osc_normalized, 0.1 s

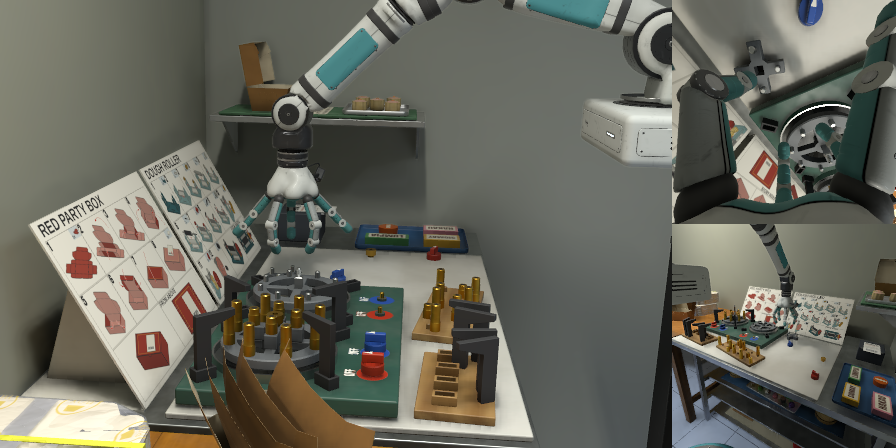R 715 -41 122, 0 0 -100, -18 98 0, 94, tips 0 -60 147, 113 -37 129, 31 42 147, -31 43 147, -109 -35 133. Base. Camera 497 1464 525, 8 -97 -24, -100 -9 2

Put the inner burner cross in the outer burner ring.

[0.014, -0.055, -0.015, 0.000, 0.001, -0.097, -0.03, 0.000, 0.015, 0.000, 0.000, 0.000, 0.000, 0.012, 0.015, 0.000, -0.013, 0.016, 0.000, 0.000, 0.000, 0.000, 0.000, 0.000, 0.000]
